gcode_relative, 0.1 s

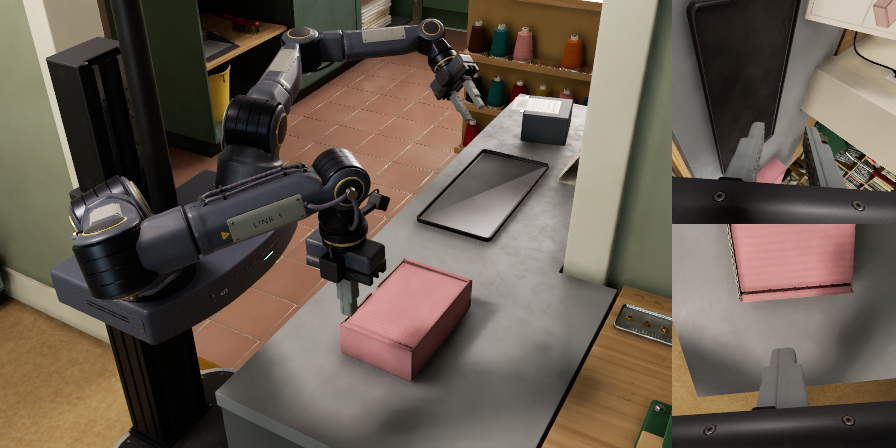R 507 -149 152, 2 1 -100, 100 -2 2, 0. L 372 614 137, 73 -44 -52, 61 8 79, 34. Base. Camera 1002 -901 888, -47 69 -55, 84 54 -4

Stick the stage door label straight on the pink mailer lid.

T1 G91 G1 X0.0 Y0.0 Z0.0 A0.0 B0.0 C0.0 S0.3
T2 G91 G1 X-0.8 Y0.4 Z-0.3 A-0.1 B0.3 C0.4 S34.0
